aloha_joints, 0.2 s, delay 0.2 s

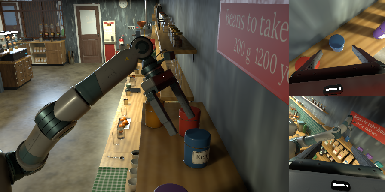R joints 103 38 -19 122 -69 72 12, 339 -75 180, 21 96 -17, 92 -14 36, 128. L joints 131 -4 75 58 87 100 -43, 659 525 123, 55 15 -82, 26 -96 0, 128. Torso joints 945. Camera 1122 -72 476, -68 65 -33, 69 72 -1
[2.289, -0.063, 1.308, 1.007, 1.521, 1.748, -0.750, 1.00, 1.803, 0.658, -0.336, 2.122, -1.197, 1.254, 0.207, 1.00, 0.945]

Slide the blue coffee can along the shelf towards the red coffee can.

[2.269, -0.065, 1.315, 1.022, 1.530, 1.730, -0.758, 1.00, 1.803, 0.658, -0.336, 2.122, -1.197, 1.254, 0.206, 1.00, 0.945]
